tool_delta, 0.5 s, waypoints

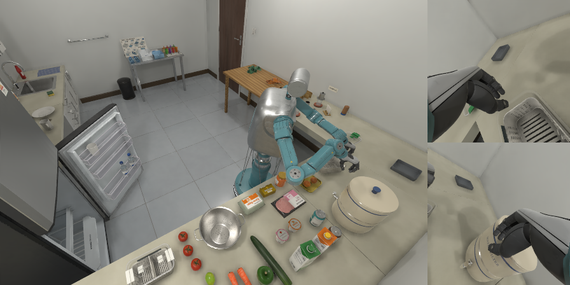R 791 912 740, 16 99 -5, 94 -17 -30, 20, tips 16 29 124, 21 65 126, 4 64 126. L 980 1059 997, 9 100 -3, -99 9 -8, 14, tips 15 -32 125, 21 -61 126, 4 -61 125. Base. Camera 1950, -1 68 73, 100 1 0

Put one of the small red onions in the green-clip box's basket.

R500500500500500500501t500500499i500500500m500501500 L500500500t500500500i500500500m500500500 B486550477
